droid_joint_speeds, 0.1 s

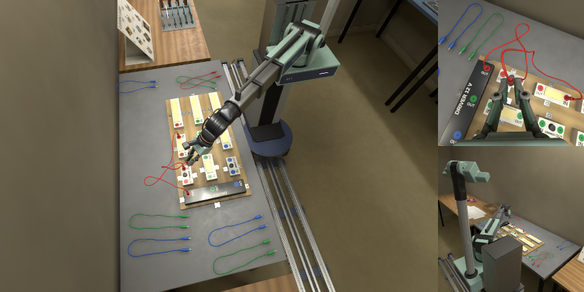R joints 50 91 129 125 -18 -60 21, 535 -679 174, 13 -57 -81, -92 -36 11, 12. Torso joints 705. Base. Camera 1033 -663 1096, -50 12 -86, 22 98 0

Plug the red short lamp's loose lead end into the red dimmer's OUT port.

[-0.12, -0.33, -0.020, -0.020, -0.48, 0.53, 0.81, 0.93, 0.001, 0.000, 0.000, 0.00]
